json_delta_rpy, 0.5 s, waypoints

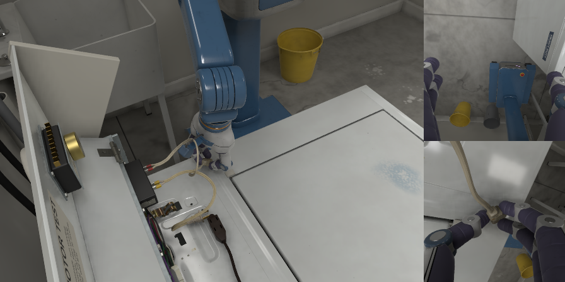R 597 -456 25, -24 -8 -97, -90 -37 25, 8, tips 0 -14 145, 12 13 147, -12 11 145. L 667 225 199, 0 0 -100, 0 -100 0, 126, tips 0 75 145, 12 -74 147, -12 -74 147. Camera 1080 -624 628, -64 24 -73, 43 90 -9

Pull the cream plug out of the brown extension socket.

{"right": {"position": {"x": 0.3, "y": -0.8, "z": -1.3}, "rotation": {"roll": 0.0, "pitch": 0.1, "yaw": -0.2}, "grip": 0.19, "thumb": {"thumb_x": 0.0, "thumb_y": -10.6, "thumb_z": 0.3}, "index": {"index_x": 0.0, "index_y": 10.6, "index_z": -0.1}, "middle": {"middle_x": 0.0, "middle_y": 11.0, "middle_z": 0.7}}, "left": {"position": {"x": 0.2, "y": -0.1, "z": -0.4}, "rotation": {"roll": 0.0, "pitch": 0.1, "yaw": 0.0}}}
